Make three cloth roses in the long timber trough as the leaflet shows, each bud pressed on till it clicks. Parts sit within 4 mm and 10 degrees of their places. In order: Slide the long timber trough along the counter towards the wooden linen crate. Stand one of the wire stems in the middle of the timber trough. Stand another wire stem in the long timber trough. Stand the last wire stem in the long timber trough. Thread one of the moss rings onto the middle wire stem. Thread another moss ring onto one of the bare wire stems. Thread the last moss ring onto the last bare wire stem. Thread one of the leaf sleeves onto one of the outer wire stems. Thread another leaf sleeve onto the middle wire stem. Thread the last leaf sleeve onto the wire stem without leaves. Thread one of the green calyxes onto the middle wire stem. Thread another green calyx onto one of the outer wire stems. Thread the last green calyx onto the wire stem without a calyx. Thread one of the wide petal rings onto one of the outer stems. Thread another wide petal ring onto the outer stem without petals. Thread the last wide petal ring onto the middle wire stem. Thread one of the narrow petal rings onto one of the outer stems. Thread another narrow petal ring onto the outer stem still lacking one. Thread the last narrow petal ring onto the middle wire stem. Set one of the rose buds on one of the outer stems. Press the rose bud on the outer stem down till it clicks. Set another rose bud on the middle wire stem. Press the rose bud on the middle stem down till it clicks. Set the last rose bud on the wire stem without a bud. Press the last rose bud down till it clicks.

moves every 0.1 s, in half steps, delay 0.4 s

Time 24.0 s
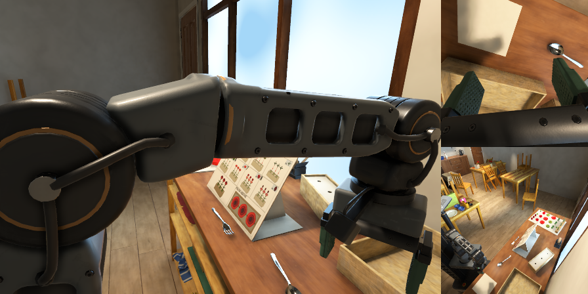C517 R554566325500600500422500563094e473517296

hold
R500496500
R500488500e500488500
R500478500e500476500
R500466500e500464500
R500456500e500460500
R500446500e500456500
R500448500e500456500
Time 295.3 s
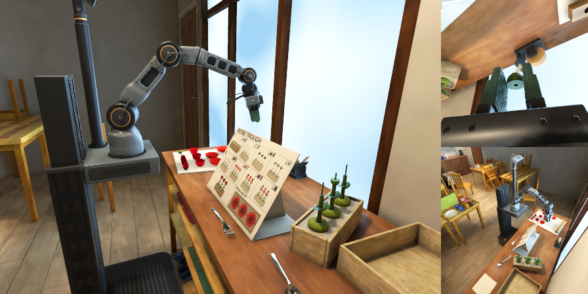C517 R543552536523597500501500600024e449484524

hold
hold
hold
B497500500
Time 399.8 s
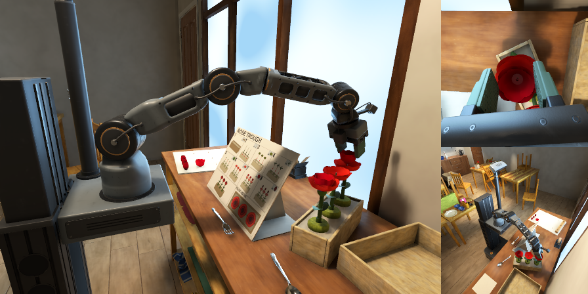C517 R607564446538589524554500416049e503511429

R500510500
R500510500
R500512500
R500510500500500500513
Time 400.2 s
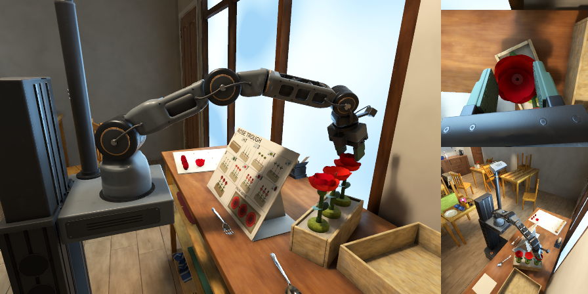C517 R607566446538589524554500416049e503511429

hold
hold
hold
hold
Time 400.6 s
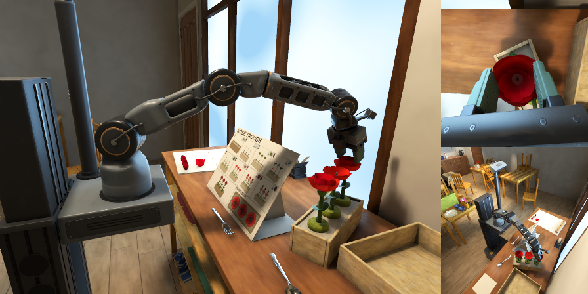C517 R607568446538589524554500416049e503512429

hold
hold
hold
R499478502
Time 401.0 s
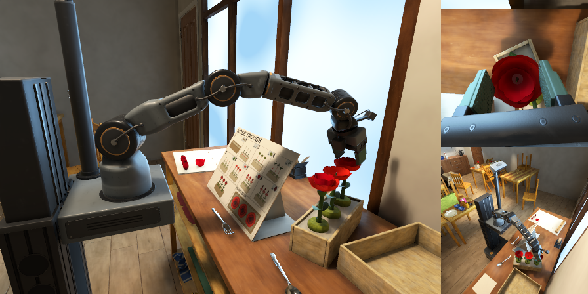C517 R607569446538589524554500416062e503512429

R495456506500498500507
R478448527499494502500
R456458552498490504500
R434472579496486504500
R418482596495482506500
R413488602494480508500
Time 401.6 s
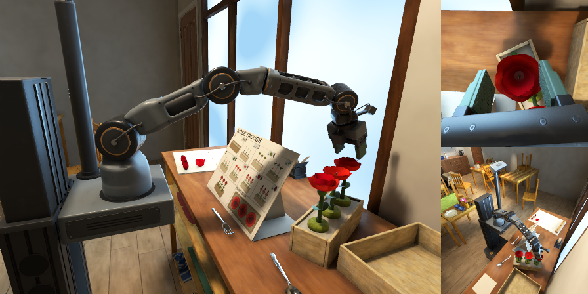C517 R605562448537589525555500417062e502508430

R412490604494480508500
R412492604494480508500
R412492604494480508500
R411492605494480508500
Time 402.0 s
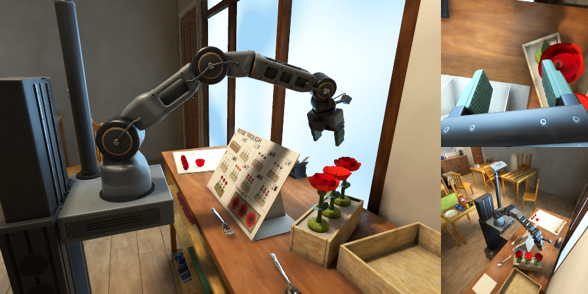C517 R590557466531592526565499424069e492495437

R412492604495480506500
R413492602495480506500
R413492602495480506500
R412492604493480505500
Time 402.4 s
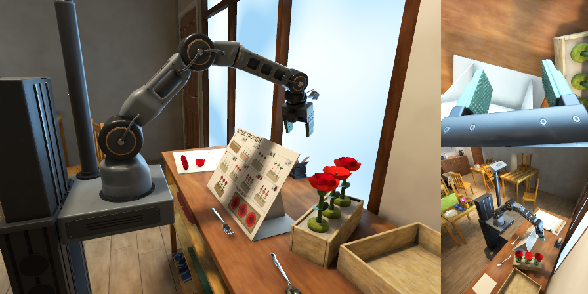C517 R573555485524594525574499432069e484489443

R412492604492480507500
R415492603493480505500
R413496602493480505500
R410506598493480505500
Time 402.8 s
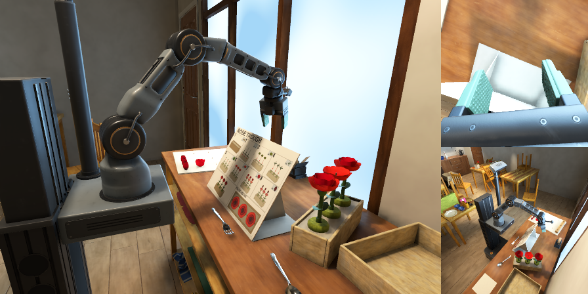C517 R553553509516596523584500445069e475485453

R409516596491480504500
R409532591491478504500
R409546584491478504500
R409560575492478503500
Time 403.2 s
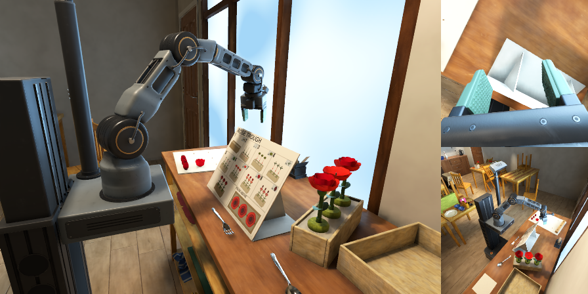C517 R534553530509598519591500458069e470486462

R410570567492480503500
R414580560492480503500
R417588554492480503500
R418592551492480503500
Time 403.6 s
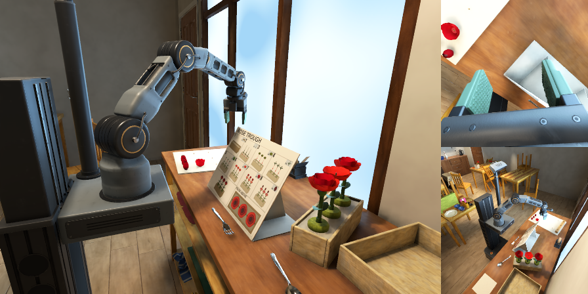C517 R515562548504599514596499472069e465492473

R419592549493480501500
R419594549493482501500
R420592547493482501500
R432586542493484501500
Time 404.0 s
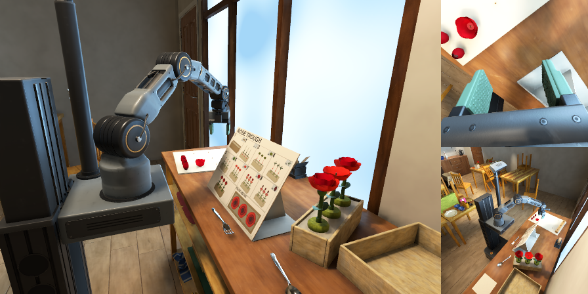C517 R497580560501600507599500487069e461501484

R444576535495486502500
R461560523497490501500
R475544514500494500500
R490524506500498500500
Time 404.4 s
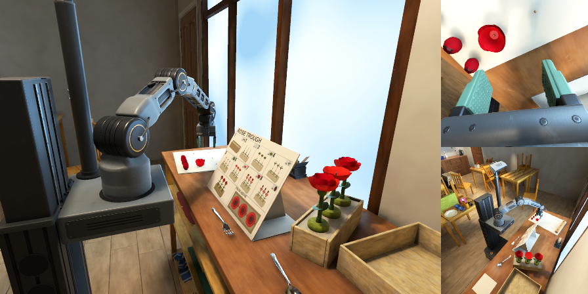C517 R481599570500600502600500500069e456514495

R496510503
hold
hold
R499516502
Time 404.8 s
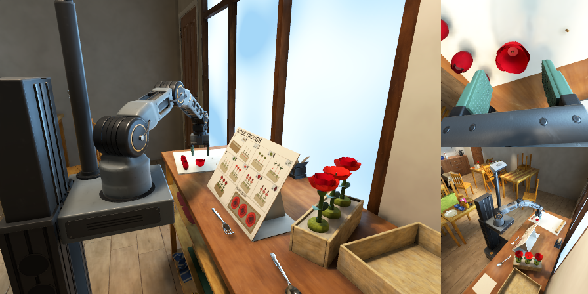C517 R475609573500600500600500505069e454523499

R499534502
R499544502
R499538502
R500524500
hold
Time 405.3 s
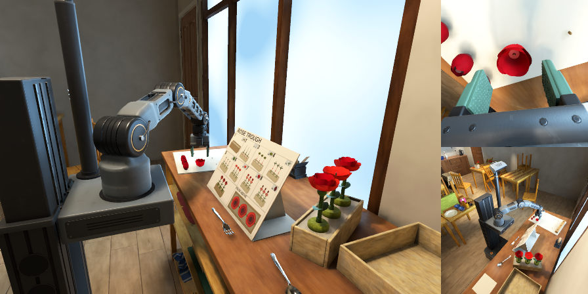C517 R474611573500600500600500505069e454526500

hold
R500500500500500500460
R500500500500500500460
R500500500500500500460
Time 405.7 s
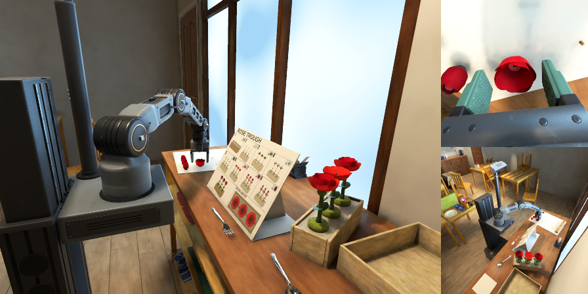C517 R474618574500600500600500505069e454530501

hold
R500500500500500500460
R500500500500500500460
R500500500500500500490
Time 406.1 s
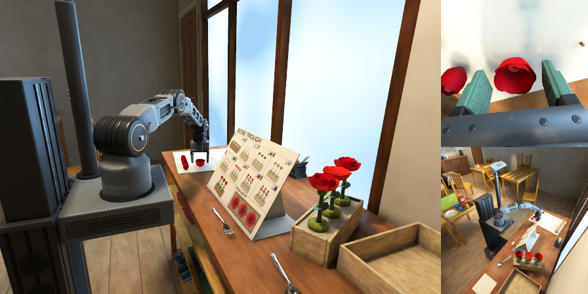C517 R474618574500600500600500505066e454530501

R501500498500500500490
R501500498500500500490
hold
hold
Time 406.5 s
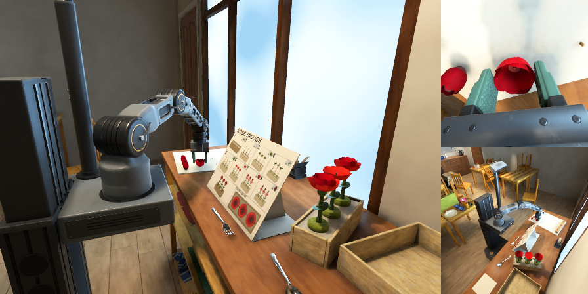C517 R474618574500600500600500505051e454530501

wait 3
R498476499
R499452497
R508434484
R518432464
R532422440
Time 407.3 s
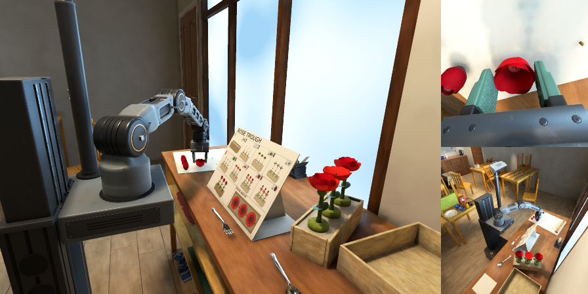C517 R474618574500600500600500505051e454530500

R540414421
R545410411
R547412407
R548412408
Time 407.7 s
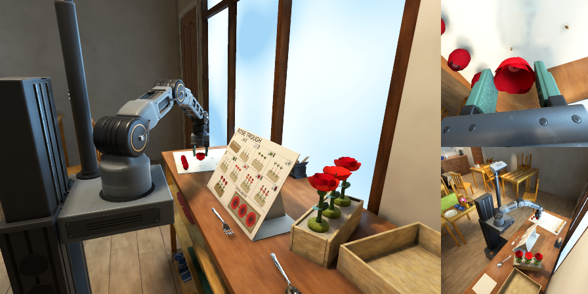C517 R477605569500600500600500505051e455513495

R548412408
R547412407
R547412407
R548412408
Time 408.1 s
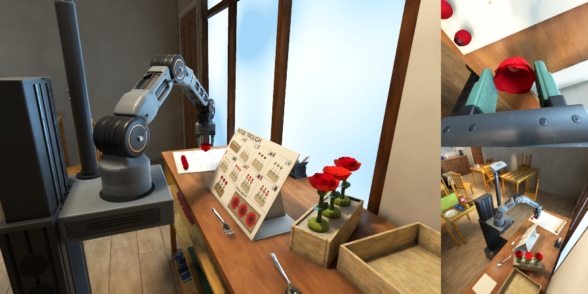C517 R485588553500600501600500504051e456497484

R551414407
R553420404
R557426401
R562438399
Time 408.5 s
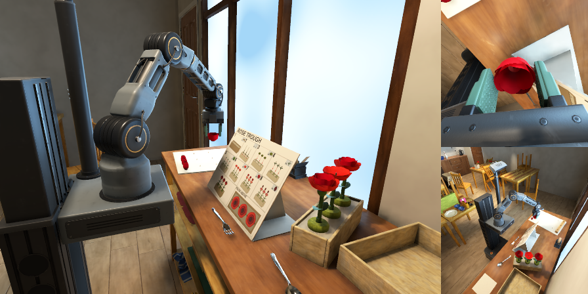C517 R496568532500600500600500504051e456480463

R568446395
R572460393
R574470392
R579482392
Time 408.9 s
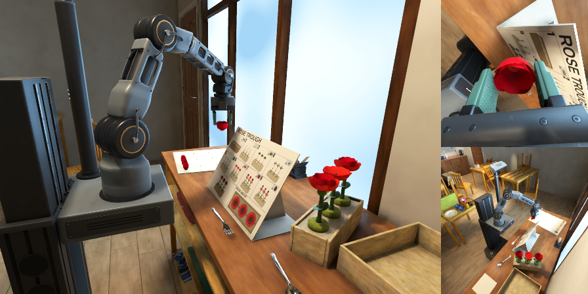C517 R507551512500600500600500504051e454474450

R582490391
R584498390
R584500390
R583500392
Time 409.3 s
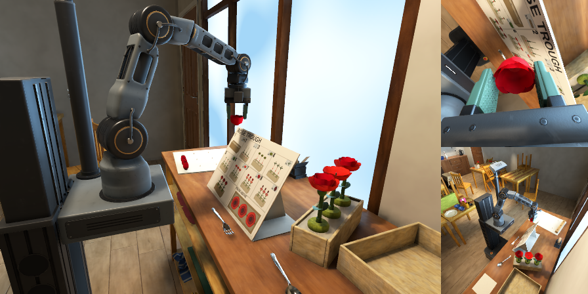C517 R522543490500600500600500504050e455472441

R585500393
R588504392
R590508393
R592516396501500498500
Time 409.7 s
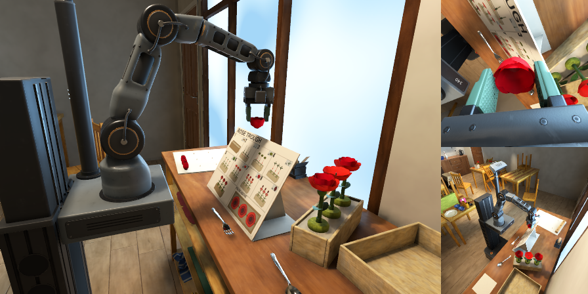C517 R539543467499600500600501504051e463474437

R595524405
R599538418
R602550430
R595560445
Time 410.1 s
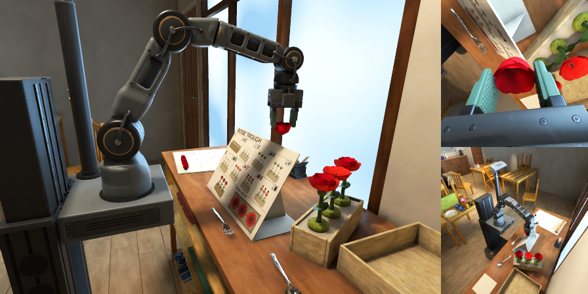C517 R557543445499600500600501504051e476480432

R584562457
R561556472
R539546484
R520526492
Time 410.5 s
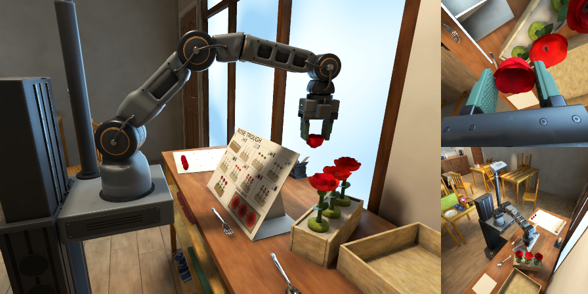C517 R574550431499600501600501504051e490492428

R506510496
hold
hold
hold
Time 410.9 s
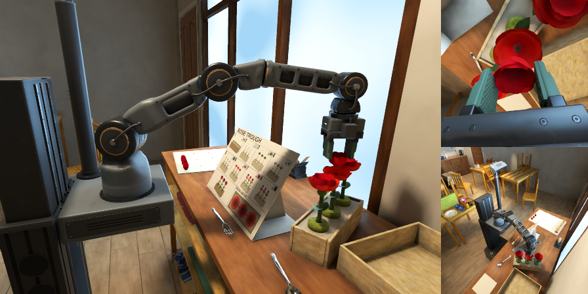C517 R588562424500600500600500504051e503511425

R501504503
R499506506
R500508509
R501506507
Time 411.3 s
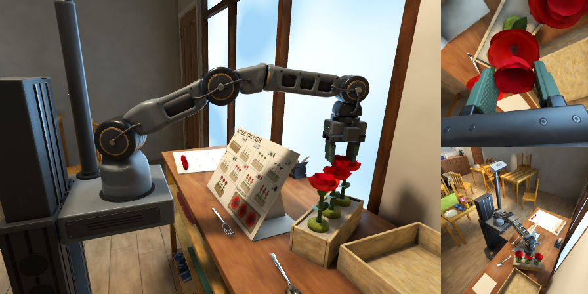C517 R588563424500600500600500504051e503511425

R499508506
R499508506
R500508504
R499510502
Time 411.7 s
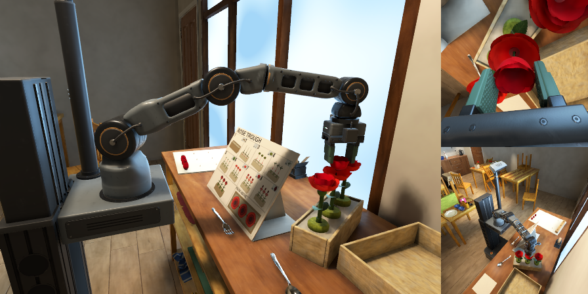C517 R588564425500600500600500504051e503511426

R500512500
R500510500
R500510500
R500510500
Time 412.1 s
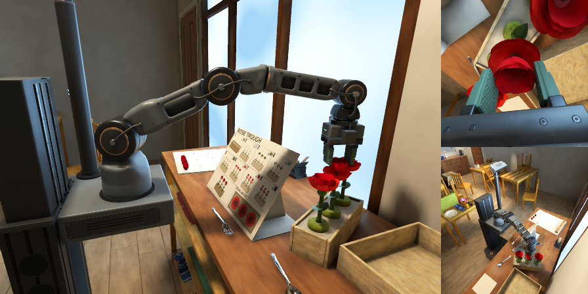C517 R588566426500600500600500504051e503511426

R500510500
R500510500
R500510500
R500510500500500500511
